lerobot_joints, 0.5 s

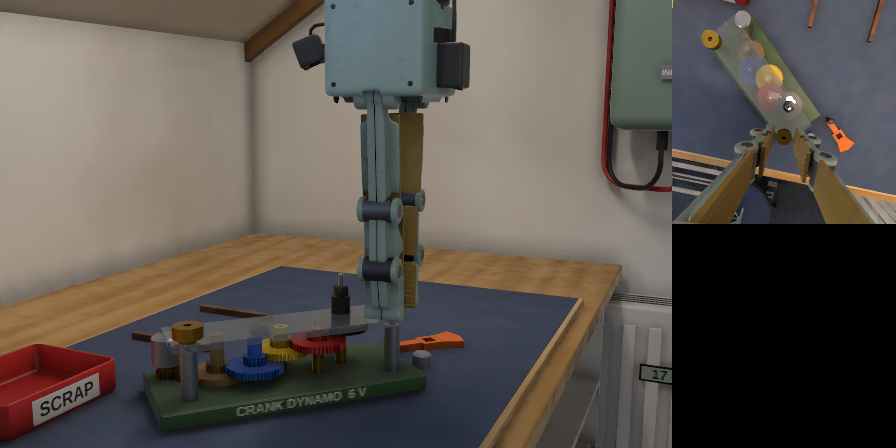R joints 12 46 100 0 34 163, 809 -164 102, 0 0 -100, 9 -100 0, 34. Torso joints 153. Camera 570 426 259, 44 -88 -16, -89 -45 0
{"j1.pos": 11.8, "j2.pos": 45.6, "j3.pos": 100.3, "j4.pos": -0.2, "j5.pos": 34.1, "j6.pos": 163.4, "grip.pos": 19, "t1.pos": 153.2}

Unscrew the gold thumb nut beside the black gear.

{"j1.pos": 11.8, "j2.pos": 45.5, "j3.pos": 100.3, "j4.pos": -0.2, "j5.pos": 34.2, "j6.pos": 163.4, "grip.pos": 7, "t1.pos": 153.3}
